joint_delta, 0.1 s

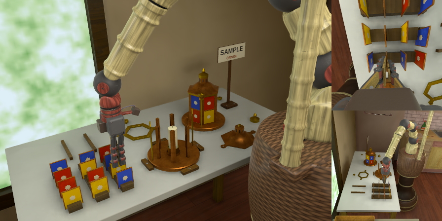R joints -49 31 31 83 0 34 -39, 428 465 853, 1 0 -100, 100 -2 1, 3. Torso joints 257. Base. Camera -402 743 1444, 78 -45 -43, -52 -86 -5

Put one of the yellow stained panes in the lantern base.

R501484495507500514499498 B500500500
